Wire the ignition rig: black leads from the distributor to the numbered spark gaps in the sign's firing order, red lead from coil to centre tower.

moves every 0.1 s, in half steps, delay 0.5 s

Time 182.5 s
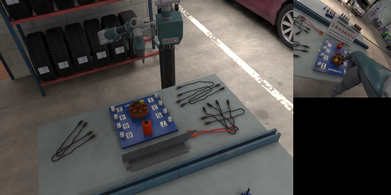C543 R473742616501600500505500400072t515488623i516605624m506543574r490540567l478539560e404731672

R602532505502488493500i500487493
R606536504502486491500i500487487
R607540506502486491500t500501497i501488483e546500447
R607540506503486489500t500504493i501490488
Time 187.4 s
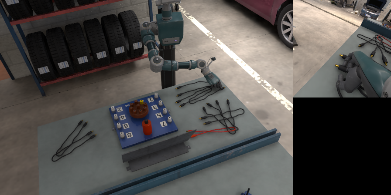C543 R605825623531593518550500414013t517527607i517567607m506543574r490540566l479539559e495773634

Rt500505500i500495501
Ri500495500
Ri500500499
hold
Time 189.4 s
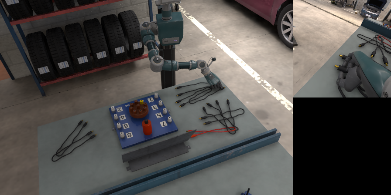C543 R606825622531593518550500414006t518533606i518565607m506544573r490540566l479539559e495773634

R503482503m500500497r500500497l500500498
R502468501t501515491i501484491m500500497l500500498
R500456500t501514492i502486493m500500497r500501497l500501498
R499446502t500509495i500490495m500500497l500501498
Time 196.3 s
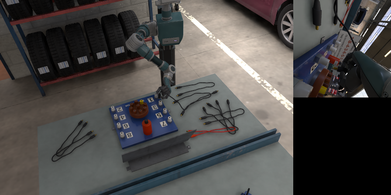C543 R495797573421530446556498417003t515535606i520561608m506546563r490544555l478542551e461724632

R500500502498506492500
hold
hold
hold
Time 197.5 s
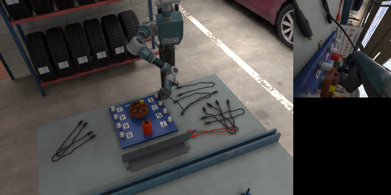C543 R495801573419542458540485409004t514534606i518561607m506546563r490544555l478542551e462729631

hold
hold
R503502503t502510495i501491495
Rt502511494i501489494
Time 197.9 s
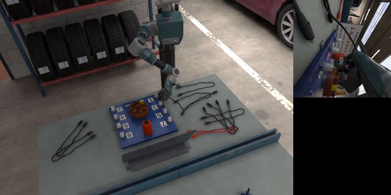C543 R496802573418541460536484408004t514534606i519561607m506546563r490544555l478542551e464732630

Rt503513493i502487493
Rt503515492i503486492
R503504503t504517490i504484490
R503508503
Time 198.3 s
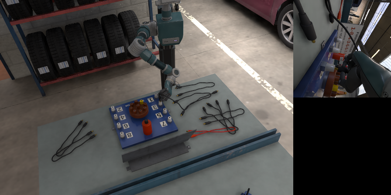C543 R495803573418541460537484408004t514535606i519561607m506546563r490544555l478542551e464732630

R501512506
R500516508e498514499
R499520511e498516499
R501522510t506517491i504484491e500518498
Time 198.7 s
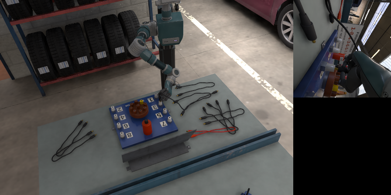C543 R495803573418541460537484408003t514535606i519561607m506546563r490544555l478542551e464732630

R502520508
R503520503
R501522504
R497522505
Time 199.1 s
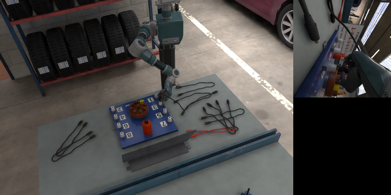C543 R495805574418541460537484408003t514536605i518561607m506546563r490544555l478542551e465733629

hold
R500518506
hold
hold
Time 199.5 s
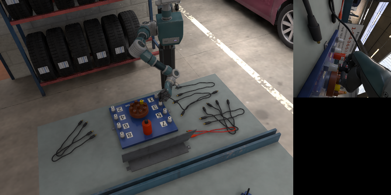C543 R495806574418541460536483408002t513536605i518562608m506546563r490544555l478542551e465735629

hold
R503504503
R506500499
R505498497
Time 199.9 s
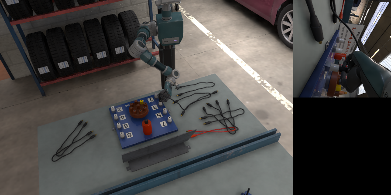C543 R495807574418541460536483408002t513537605i518562608m506546563r490544555l478542551e464736629

R505496497
hold
hold
hold
R504500501
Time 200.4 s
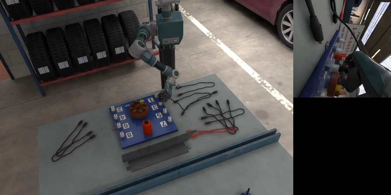C543 R495807574418542460536484408002t514536605i518561608m506546563r490544555l478542551e465735629

R502502501t504513493i503488493
Rt501505498i501496498
Rt500499500i499500500
R504502501t500498500i499501500
Rt500498500i499502500
Rt501497501i500503500
R500500502t501494501i499505500m500499502r500499501l500499501
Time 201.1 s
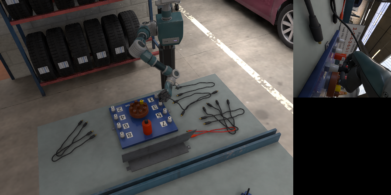C543 R495806573418541460537484408003t514535606i518561608m506546563r490544555l478542551e465735629

Rt503493502m500499505r500497503
Rt503496500m500500506r500499505l501498505
Rm500500506r500497505l501499504
Rm500500506r500499506l501498504
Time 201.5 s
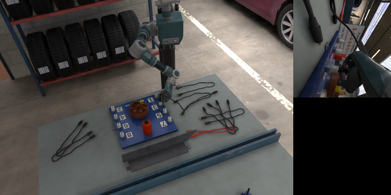C543 R496807573418541460537484408005t513533606i518562608m506546563r490544555l478542551e465735629

Rm500499505r500499505l501499505
R505496503r500500504
R521488511
R537480517m500500502
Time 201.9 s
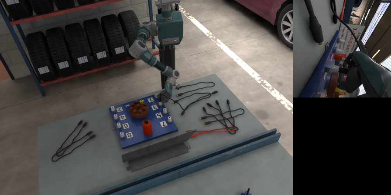C543 R496807573418541460537484408014t516527607i517567608m506545567r490541558l478540552e465735629

R545478522m500500501r500500501
R538480519
R522488513
hold
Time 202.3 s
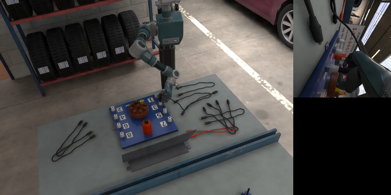C543 R496807573418541460537484408014t517527607i517567608m506544573r490540565l479538559e465735629

hold
hold
R502498501
B501503500
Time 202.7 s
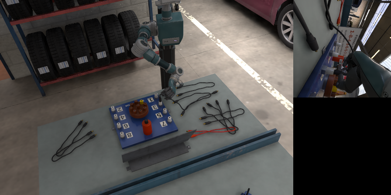C543 R503803577418541460537484408013t517527607i517567608m506544574r490540566l479539559e470733629

B502512500
B503526500
B505540500
B506552500
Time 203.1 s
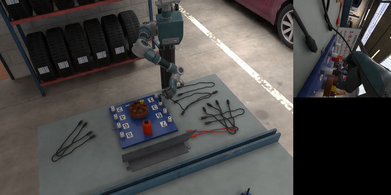C543 R504802577418542460537484408013t517527607i517567608m506544574r490540566l479539559e470733629

B508560500
B508564500
B508565500
B508562500
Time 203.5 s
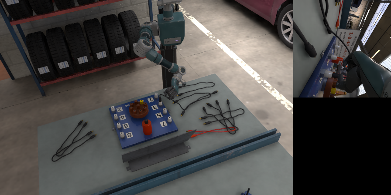C543 R509802576418542460537484408013t517527607i517567608m506544574r490540566l479539559e475733628

B507556499
B506546499
B504535500
B503521500
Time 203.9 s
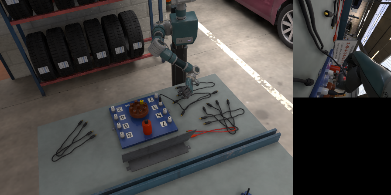C543 R535802574418541460537484408013t517527607i517567608m506544574r490540566l479539559e498733627

hold
hold
hold
hold
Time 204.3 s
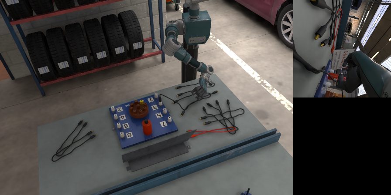C543 R556802573418541460536484408013t517527607i517567608m506544574r490540566l479539559e521733625

hold
hold
hold
hold
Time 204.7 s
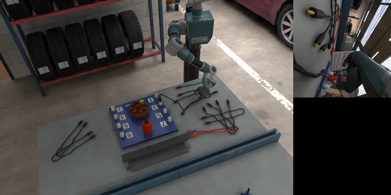C543 R559802573418541461536484408013t517527607i517567608m506544574r490540566l479539559e526733624

hold
R492492500496504499500
R482486501493508496500
R475484498485514491500
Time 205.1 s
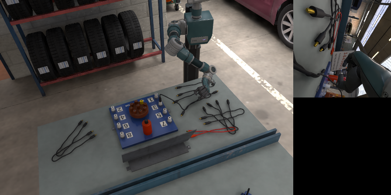C543 R559802573418541460536484408013t517527607i517567608m506544574r490540566l479539559e526733624

R475488498478518487500
R477490498474522486500
R477490498473524484500
R479492497473526484500
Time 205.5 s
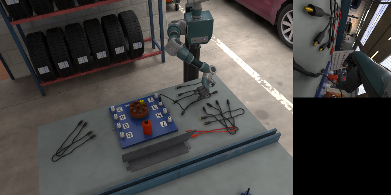C543 R558802572418541461535483408013t517527607i517567608m506544574r490540566l479539559e526733625

R481492497473526484500
R484492496473524484500
R484494496473524484500e510518498
R487494497473524482500e526496497
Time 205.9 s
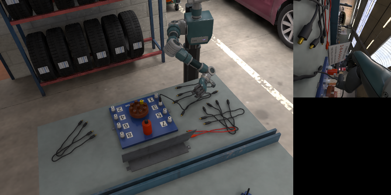C543 R553799572417543466520467408013t517527607i517567608m506544574r490540566l479539559e524734625

R489494497473524482500e547474498
R491494496471522483500e549470500
R493494496473522482500e543484499
R493496498473522482500e539490500
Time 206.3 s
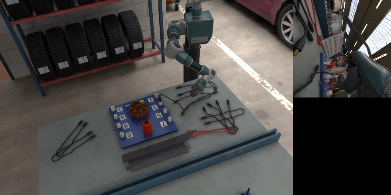C543 R548798571417548472500449414013t517527607i517567608m506544574r490540566l479539559e524739624

R495498497473524482500e535496501
R497498497472522480500e531500500
R499496494474522480500e527498501
R499498494474522480500e523504500
